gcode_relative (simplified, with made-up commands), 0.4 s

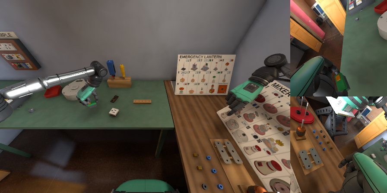R 416 -420 173, -2 -2 -100, -51 86 -1, 43, tips 15 7 125, 15 87 125, 7 44 74, -10 40 66, -22 39 59. L 507 313 121, 0 0 -100, 48 -88 0, 26, tips 15 -17 124, 16 -71 125, 7 -45 63, -10 -42 56, -22 -42 51. Base. Head 0 38. Camera 134 0 536, 72 0 -70, 0 -100 0

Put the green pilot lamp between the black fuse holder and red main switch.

T1 G91 G1 X0.0 Y-0.3 Z-0.2 A0.0 B0.0 C0.0 S43.3
T2 G91 G1 X-0.1 Y-0.3 Z0.1 A0.0 B0.0 C0.0 S10.7
M100 (base) 4.4 22.6 0.0
